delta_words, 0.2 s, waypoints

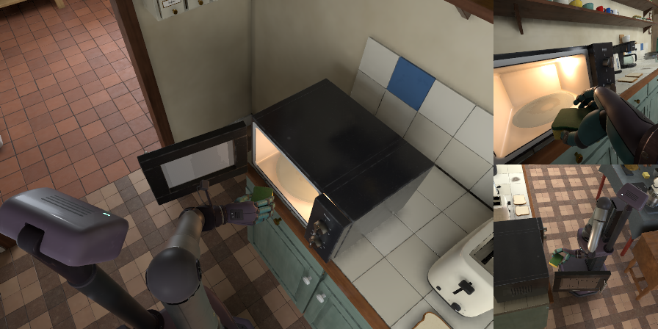R 27 933 545, 52 53 67, 85 -36 -38, 58, tips 20 11 125, 21 87 126, 4 83 125, -13 83 122, -28 90 109. Camera 1042, -1 81 59, 100 2 0

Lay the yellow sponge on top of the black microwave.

R right 0 tipaway 0 close 3t499502500i500500500m500499500r500499500l500502499
